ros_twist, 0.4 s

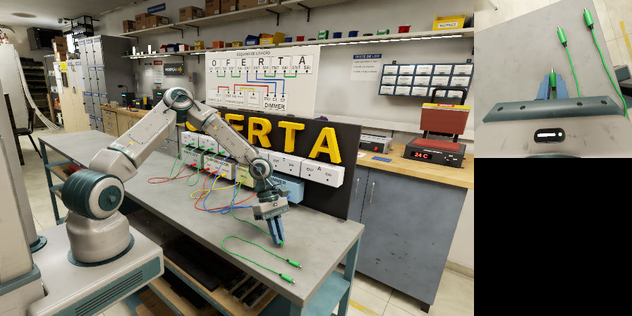R 451 -329 885, -12 -43 -89, -96 26 0, 11. Base. Camera -177 -680 1363, 73 61 -29, 65 -76 2

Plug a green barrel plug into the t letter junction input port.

twist: {linear: {x: 0.062, y: 0.091, z: 0.158}, angular: {x: 0.00, y: 0.00, z: 0.70}}
gripper: {position: 0.000}
cmd_vel: {linear: {x: 0.000, y: 0.000}, angular: {z: 0.000}}
